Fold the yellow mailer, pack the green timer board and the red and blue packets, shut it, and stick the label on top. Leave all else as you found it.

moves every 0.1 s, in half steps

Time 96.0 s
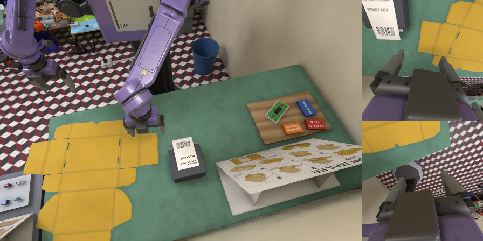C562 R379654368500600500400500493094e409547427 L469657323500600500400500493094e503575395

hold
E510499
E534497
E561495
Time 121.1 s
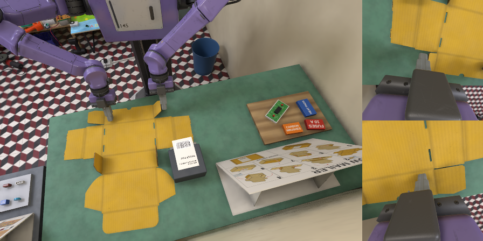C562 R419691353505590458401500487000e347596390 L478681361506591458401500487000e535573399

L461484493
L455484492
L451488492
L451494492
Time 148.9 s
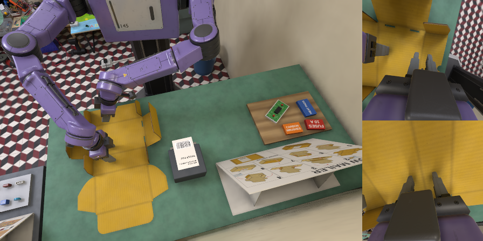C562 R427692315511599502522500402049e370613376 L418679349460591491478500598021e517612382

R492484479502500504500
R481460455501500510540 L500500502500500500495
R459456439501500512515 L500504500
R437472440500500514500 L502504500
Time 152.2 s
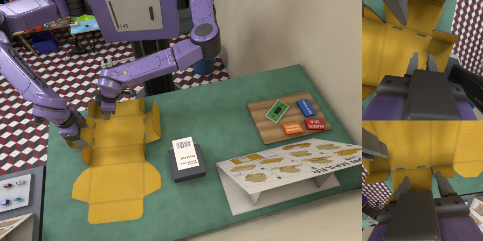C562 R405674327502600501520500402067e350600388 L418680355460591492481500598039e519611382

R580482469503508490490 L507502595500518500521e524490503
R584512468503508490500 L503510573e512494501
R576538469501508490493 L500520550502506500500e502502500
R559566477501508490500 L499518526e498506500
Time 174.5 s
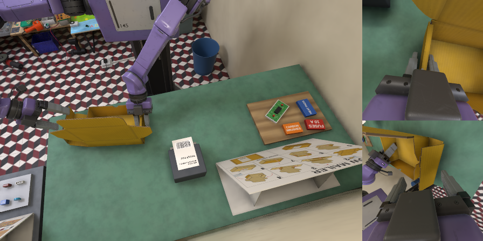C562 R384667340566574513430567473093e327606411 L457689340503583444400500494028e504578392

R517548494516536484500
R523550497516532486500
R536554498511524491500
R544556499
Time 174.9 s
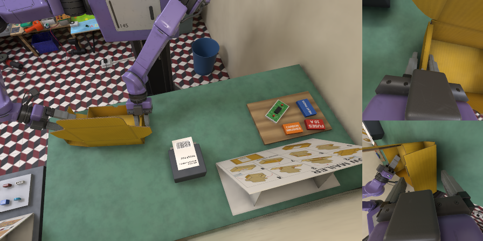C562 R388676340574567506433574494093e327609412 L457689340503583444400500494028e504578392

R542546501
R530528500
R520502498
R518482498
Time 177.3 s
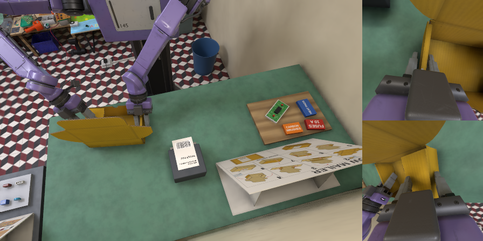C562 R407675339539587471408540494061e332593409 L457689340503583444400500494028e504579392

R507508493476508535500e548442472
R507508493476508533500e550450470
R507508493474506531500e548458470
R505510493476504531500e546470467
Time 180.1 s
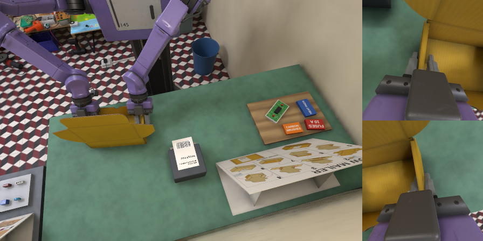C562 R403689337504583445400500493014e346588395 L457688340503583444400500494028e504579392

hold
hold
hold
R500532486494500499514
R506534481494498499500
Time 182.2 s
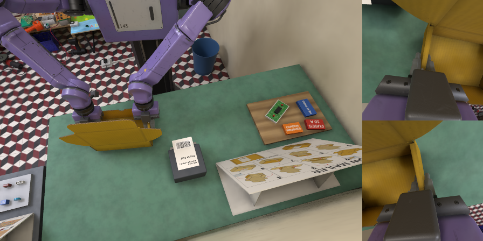C562 R410688334502595470400500492013e361579390 L465686338503595469400500492013e520582390

R546500487 L542500489
R533500490 L529500493
R519500494 L514500498
R508498497498500500515 L504500500500502500515
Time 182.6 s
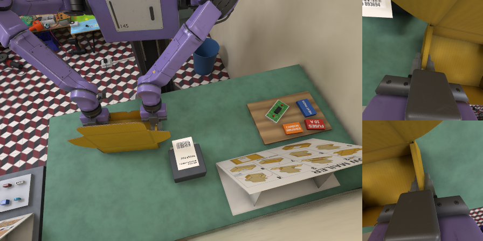C562 R418688332502595470400500492013e366580387 L473686336503595469400500492013e524581391

hold
hold
L500500500
R500494500500500498500 L500494500
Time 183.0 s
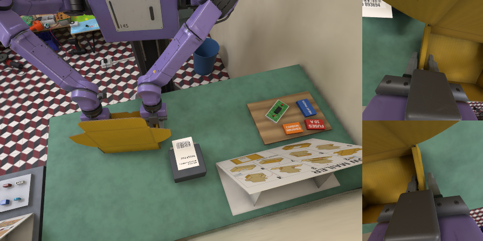C562 R418687332502595469400500492028e366580387 L473686336503595469400500493028e524581391

R498464502498496498500 L501458506502502500500e523484513
R495434507497490496500 L502418516502506500500e537464529
R492424515491480491500 L510398531504510498500e549454542
R491430523488470484500 L523404541506516499504
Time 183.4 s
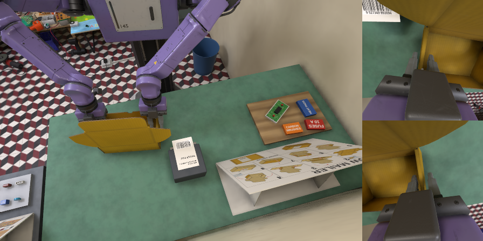C562 R417678333507594467401502486028e360576392 L473675339502595470400500496028e530576395

R489442525486464482500 L551434541508518497500
R487446521486462482500 L581462530508520497504
R486448514484462484500 L608488523508518497500e601510547
R485446510484462484503e408554563 L620498521508518497505e609524551
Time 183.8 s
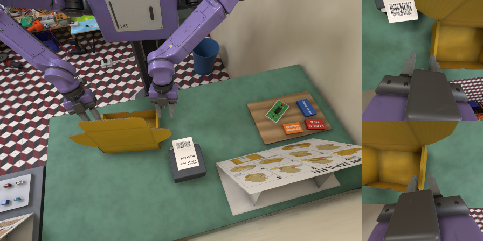C562 R415668337525589463408511463028e343580404 L485666345500597474400502507036e545573404

R479446506484462482500 L627504519508518497500e606532555
R476448501486462482500 L627504519508520497504e597536562
R472448495486462482500 L625506517508520497500e589540565
R471448490486462482504 L625506517508520497504e582544568
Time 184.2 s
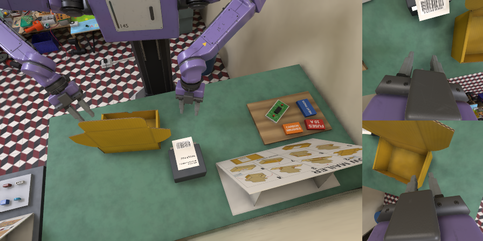C562 R411658337544582463421516441031e329592415 L508666348498598479402502519045e563579415

R473446489484462482500 L627506517509518495500e574548569
R473448489484462482500 L629504518509518495504
R473448489484462484500 L629504518509518495500
R473450487486462484504 L627504517506518497505
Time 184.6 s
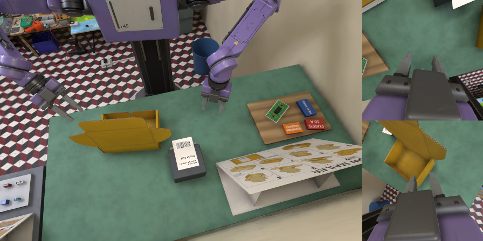C562 R406649335561572468439517423035e324601421 L530666351497599484405503531053e575588428

R480454485486462482500 L627506517508520497500
R486458480484462482500 L627506517509520495504e535554557
R495464475484462482500 L627506517509520495500
R504472470484462482500 L627506517509518495504
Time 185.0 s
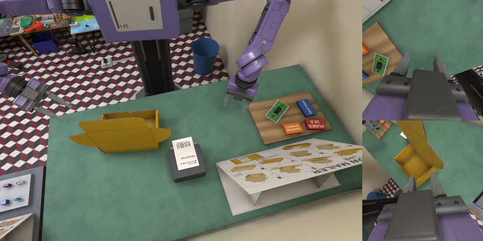C562 R403641332575562477460515409039e324603419 L553667354497599488410502543062e582598438

R513480463486462482500 L627504517508518497500
R519486458484462482500 L629504518508518497505
R528490453484462482500 L629504518509518495500
R532494452484462482500 L627506517509518495503
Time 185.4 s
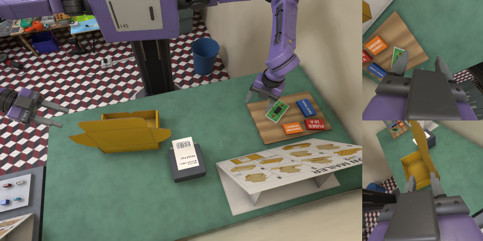C562 R405638326584553490482510402039e330601408 L572667357497600492414501552071e585604444

R534496450486462482500 L623510517509520495500
R532498452486464482500 L615516516507520495500
R524498467490476487500 L591536513507518495500
L561554509506516497500
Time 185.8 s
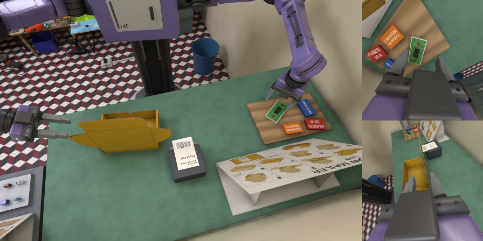C562 R411637317590543507507501400039e341603394 L595671360499600498422500563074e585605444

L534548506506512497500
L516528504502506496503
L506510501500502498500
hold
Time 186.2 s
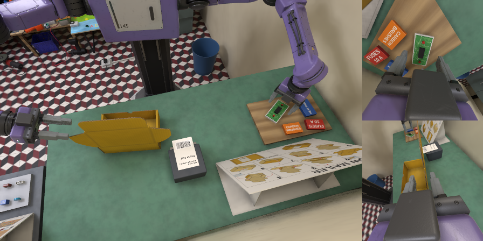C562 R412637316590542507508500400039e342603393 L599677361500600500426500567077e584605441

hold
R500500500
hold
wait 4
L500500502
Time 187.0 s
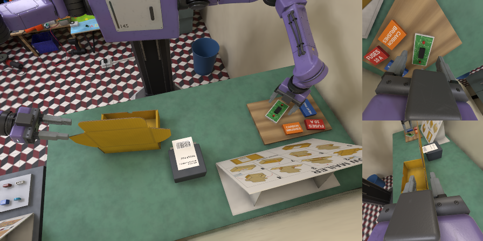C562 R412637316590542507508500400039e342603393 L600677360500600500426500567077e584605441

L500498504
hold
hold
L502500502
hold
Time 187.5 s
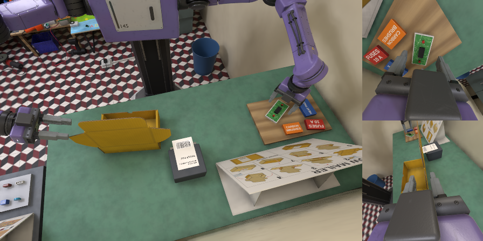C562 R412637316590542507508500400039e342603393 L600677361500600500426500567077e584605442

hold
L507524505
L513550510
L513566510
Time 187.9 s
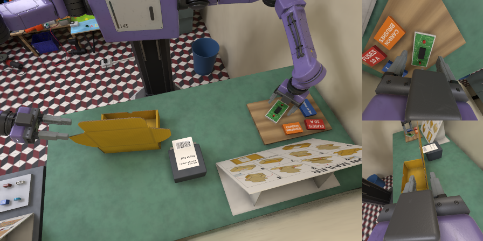C562 R412637316590542507508500400039e342603393 L601682362500600500426499567077e584606441

L507562507e501516494
L502540502
L500520502500500500495
L500506500
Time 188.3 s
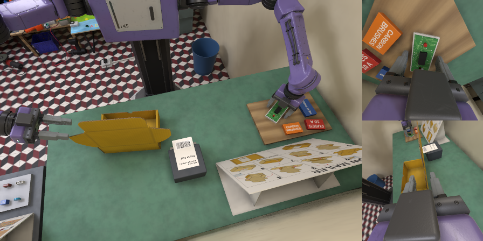C562 R412637316590542507508500400039e342603393 L602689363500600501426499567072e584608440

L500502500498502498495
hold
L500500500500500500495
hold
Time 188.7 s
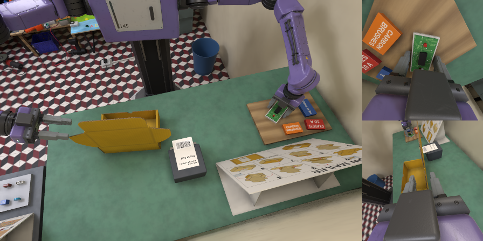C562 R412637316590542507508500400039e342603393 L602689363500600500426500567063e584608440

L500500500500500500495
hold
L500500500500500500495
hold
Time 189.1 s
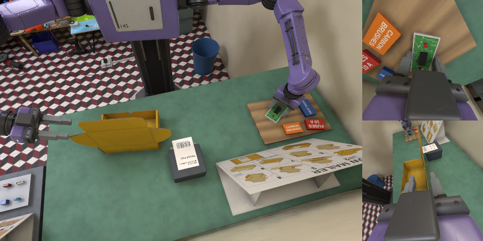C562 R412637316590542507508500400039e342603393 L602690362500600500426500567055e584608440

L500500500500500500495
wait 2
L490458499500496500500
L478416499500494500500
L460388497500490500500
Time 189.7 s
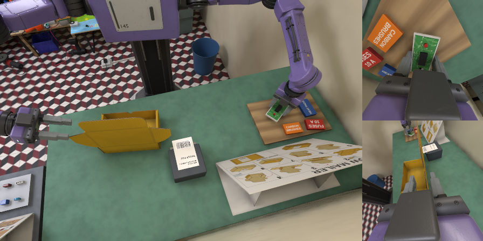C562 R412637316590542507508500400039e342603393 L600683362500600500425500566054e585607442

L442394497500486500500
L423416491502484500500
L407444487502484500500
L391470483502484502500
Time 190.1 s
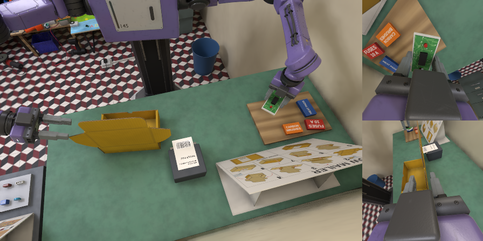C562 R412637316590542507508500400039e342603393 L588668361501600500419501559054e585605444

L379486481500484502500
L371496480500484502500e484462462
L369498480500484500500e479458453
L370500478500484502500
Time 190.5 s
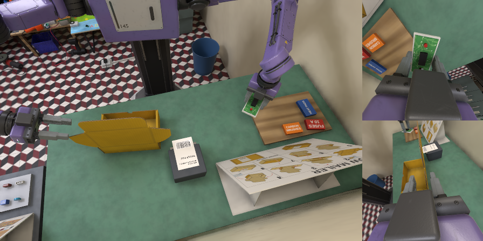C562 R412637316590542507508500400039e342603393 L566666357501600500413501550054e582598438

L370500478500484502500
L372500478500484502500
L372500478500484502500e454454432
L370500478500484502500e448458431
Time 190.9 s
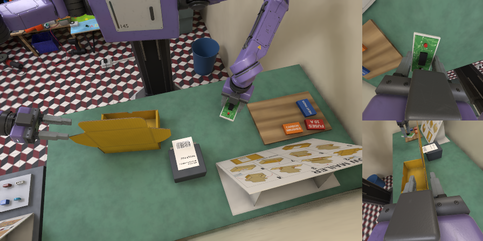C562 R412637316590542507508500400039e342603393 L546666354501600500409500542054e575588427

L370500478500482502500e442462430
L369498480498482502500e434462432
L369498480498484502500e430466433
L369500480500484502500e422472432
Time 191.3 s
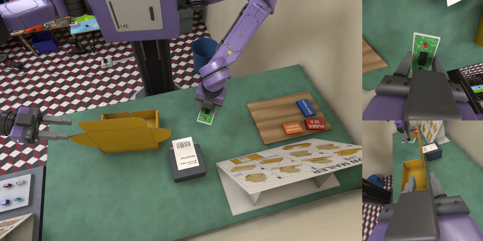C562 R412637316590542507508500400039e342603393 L520666349501600500405501531054e564581414

L370500478500484502500e417478434
L370500476500484502500e411482437
L370498478498484502500e408486443
L370498478498484502500e404492446
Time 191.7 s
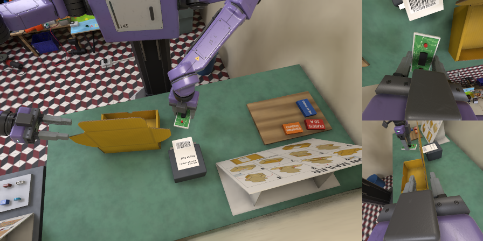C562 R412637316590542507508500400039e342603393 L497666345500600501402500521054e548577403

L370500478500484500500e401498452
L370500478500484502500e399504455
L370500478500484502500e396508461
L370498478498484502500e395514467
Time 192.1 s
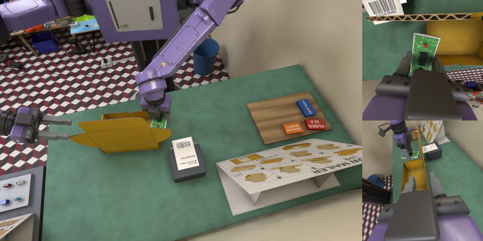C562 R412637316590542507508500400039e342603393 L477666342500600501401500512054e529577394

L370498478498482502500e393520471
L370500478498482502500e392528477
L372502478498484502500e390536481
L376516477498484500500e387552484
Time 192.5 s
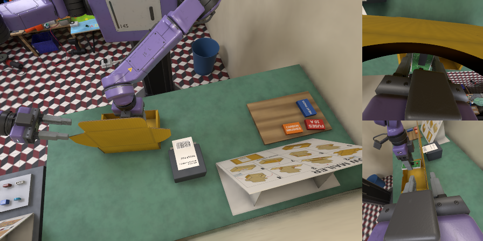C562 R412637316590542507508500400039e342603393 L451666337500600501400500500054e510582390

L386526474498484502500
L420524482
hold
hold
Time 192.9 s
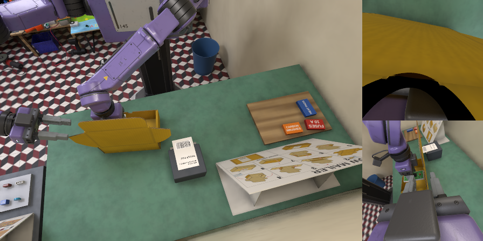C562 R411637316590542507508500400039e342603393 L436670334500600500400500493054e495591388

L500500500500500500500
hold
hold
hold
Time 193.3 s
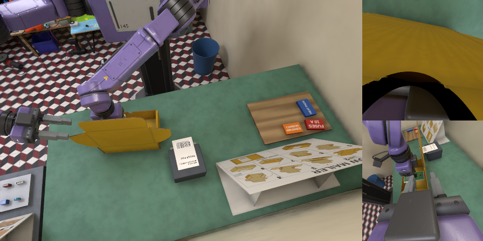C562 R412637316590542507508500400039e342603393 L436670334500600500400500493054e495591388

L500536498
L502572498
L502598500
L500596498
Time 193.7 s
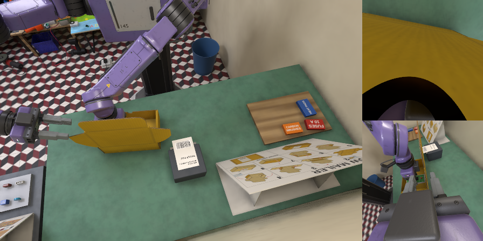C562 R412637316590542507508500400039e342603393 L436680334500600501400500493054e493596387

L500576500
L500552500
L500526500498498502500
L500510500500498502515
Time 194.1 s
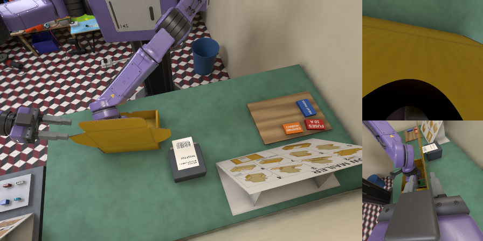C562 R412637316590542507508500400039e342603393 L436692334500600500400500493054e492602386

hold
L500500500500500500500
hold
hold
hold
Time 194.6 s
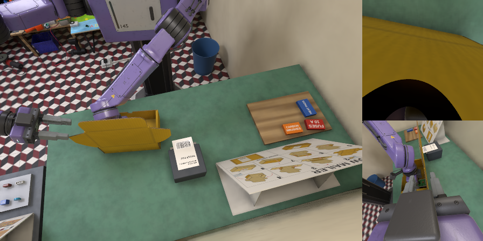C562 R412637316590542507508500400039e342603393 L436692334500600500400500493069e492602386

L502454504e514472502
L503410510e523442507
L508380519500498500500e533418514
L517384528e536416518
